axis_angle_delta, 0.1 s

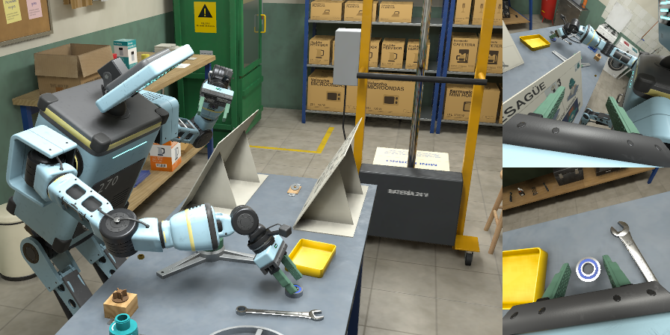R 776 -150 35, 63 12 -77, 18 -98 0, 60. L 281 315 301, 28 -85 -45, -86 -43 28, 77. Base. Camera 1242 -1359 847, -41 84 -36, 90 44 0

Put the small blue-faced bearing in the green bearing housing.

right position: 0.0 0.0 -0.9
base: 0.0 0.0 0.0
